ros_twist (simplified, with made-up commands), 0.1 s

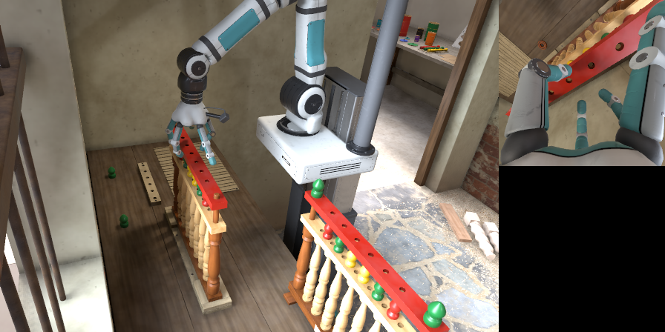R 444 43 418, 4 0 -100, 100 -1 4, 62, tips 0 -39 146, 111 -36 131, 23 32 146, -23 31 146, -112 -36 129. Base. Camera 716 1050 1004, -36 -77 -52, -92 38 7

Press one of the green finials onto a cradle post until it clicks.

twist: {linear: {x: 0.200, y: -0.029, z: 0.017}, angular: {x: 0.02, y: -0.31, z: 0.04}}
gripper: {position: 0.062}
thumb: {thumb_x: 0.000, thumb_y: 0.000, thumb_z: 0.000}
index: {index_x: 0.000, index_y: 0.000, index_z: 0.000}
middle: {middle_x: 0.000, middle_y: 0.000, middle_z: 0.000}
ring: {ring_x: 0.000, ring_y: 0.000, ring_z: 0.000}
little: {little_x: 0.000, little_y: 0.000, little_z: 0.000}
cmd_vel: {linear: {x: 0.000, y: 0.000}, angular: {z: 0.00}}
